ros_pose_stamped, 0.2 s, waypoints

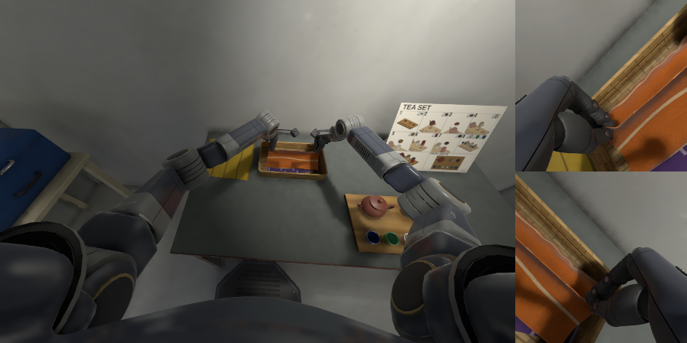R 651 -250 85, -10 -2 -99, 98 18 -10, 0, tips 15 40 125, 25 46 124, 8 48 126, -10 43 56, -22 42 51. L 654 -37 83, -10 2 -99, -97 20 10, 0, tips 15 -41 125, 23 -50 126, 6 -49 126, -10 -43 56, -22 -42 51. Base. Head 3 56. Camera 104 3 695, 56 3 -83, 5 -100 0
right_pose: {position: {x: 0.6511, y: -0.2505, z: 0.0848}, orientation: {x: -0.640, y: -0.766, z: 0.040, w: 0.033}}
right_gripper: {position: 0.0000}
right_thumb: {thumb_x: 0.0145, thumb_y: 0.0399, thumb_z: 0.1247}
right_index: {index_x: 0.0254, index_y: 0.0456, index_z: 0.1241}
right_middle: {middle_x: 0.0078, middle_y: 0.0478, middle_z: 0.1259}
right_ring: {ring_x: -0.0105, ring_y: 0.0430, ring_z: 0.0559}
right_little: {little_x: -0.0219, little_y: 0.0417, little_z: 0.0512}
left_pose: {position: {x: 0.6544, y: -0.0371, z: 0.0835}, orientation: {x: 0.631, y: -0.774, z: -0.041, w: 0.031}}
left_gripper: {position: 0.0000}
left_thumb: {thumb_x: 0.0152, thumb_y: -0.0406, thumb_z: 0.1249}
left_index: {index_x: 0.0233, index_y: -0.0496, index_z: 0.1255}
left_middle: {middle_x: 0.0056, middle_y: -0.0485, middle_z: 0.1257}
left_ring: {ring_x: -0.0101, ring_y: -0.0434, ring_z: 0.0557}
left_little: {little_x: -0.0219, little_y: -0.0420, little_z: 0.0510}
base: {forward: 0.0000, left: 0.0000, turn_left: 0.000}
head: {pan: 0.050, tilt: 0.976}

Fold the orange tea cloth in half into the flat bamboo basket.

right_pose: {position: {x: 0.6611, y: -0.2500, z: 0.0748}, orientation: {x: -0.637, y: -0.769, z: 0.043, w: 0.035}}
right_thumb: {thumb_x: 0.0178, thumb_y: 0.0639, thumb_z: 0.1146}
right_index: {index_x: 0.0199, index_y: 0.0367, index_z: 0.1200}
right_middle: {middle_x: 0.0047, middle_y: 0.0369, middle_z: 0.1192}
right_ring: {ring_x: -0.0102, ring_y: 0.0427, ring_z: 0.0558}
right_little: {little_x: -0.0214, little_y: 0.0412, little_z: 0.0522}
left_pose: {position: {x: 0.6644, y: -0.0366, z: 0.0735}, orientation: {x: 0.631, y: -0.775, z: -0.030, w: 0.021}}
left_gripper: {position: 0.0002}
left_thumb: {thumb_x: 0.0174, thumb_y: -0.0644, thumb_z: 0.1149}
left_index: {index_x: 0.0200, index_y: -0.0377, index_z: 0.1205}
left_middle: {middle_x: 0.0049, middle_y: -0.0366, middle_z: 0.1188}
left_ring: {ring_x: -0.0102, ring_y: -0.0437, ring_z: 0.0554}
left_little: {little_x: -0.0212, little_y: -0.0413, little_z: 0.0507}
base: {forward: 0.0000, left: -0.0005, turn_left: 0.000}
